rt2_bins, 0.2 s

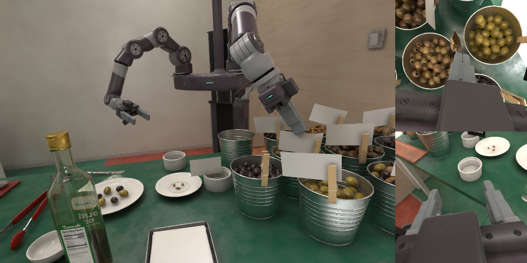R 467 -100 168, 2 94 -34, 100 -3 -1, 68. L 512 572 216, -17 52 -84, 98 13 -12, 0. Camera 1052 690 376, -75 -60 -29, -61 79 -7

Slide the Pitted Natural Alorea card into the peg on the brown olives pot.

0 128 128 128 128 128 128 71 128 128 128 126 127 127 255
